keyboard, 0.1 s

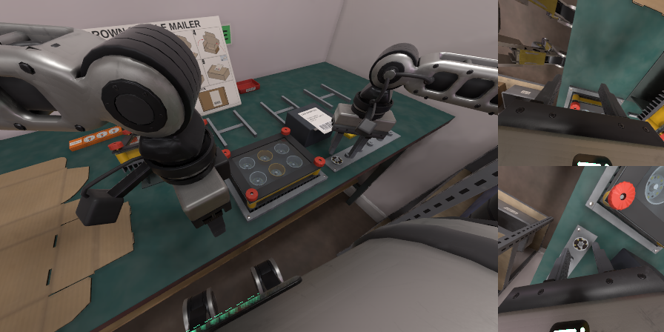R 255 322 323, 0 100 0, -96 0 28, 42. L -70 264 126, 0 100 1, -54 0 84, 70. Base. Head -23 50. Camera 373, 0 77 64, 100 0 0

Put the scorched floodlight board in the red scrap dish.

R> f3 w1
